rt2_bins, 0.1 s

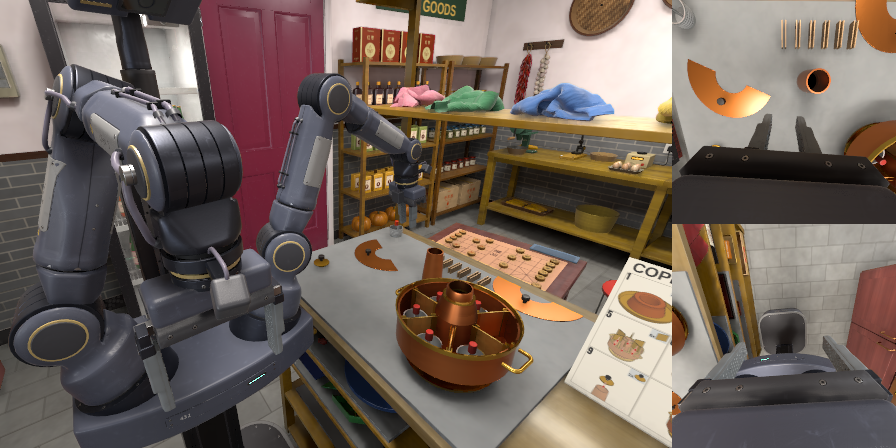R 375 -39 1173, 0 0 -100, 0 -100 0, 110. L 57 635 1064, 2 14 -99, 99 -12 0, 34. Base. Camera 664 -105 1458, -73 56 -40, 61 79 -1

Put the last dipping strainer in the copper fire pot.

0 128 128 128 128 128 128 0 114 141 125 131 128 138 177 128 128 128
